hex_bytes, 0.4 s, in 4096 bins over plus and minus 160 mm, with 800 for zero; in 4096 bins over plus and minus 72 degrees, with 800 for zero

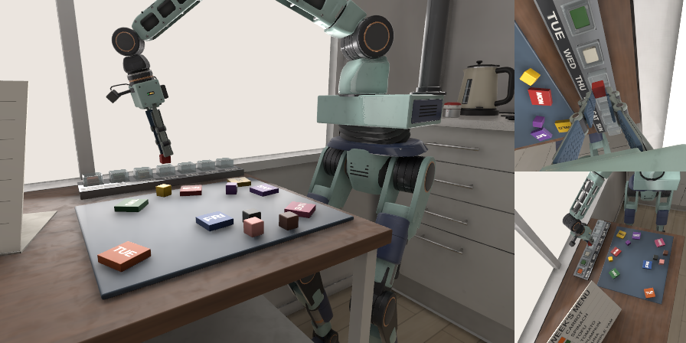R -260 136 873, 22 97 12, -53 1 85, 24. Base. Camera 235, 0 23 97, 100 0 0

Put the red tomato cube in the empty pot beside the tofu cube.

8028078137FE7FE7FBFFF800800800
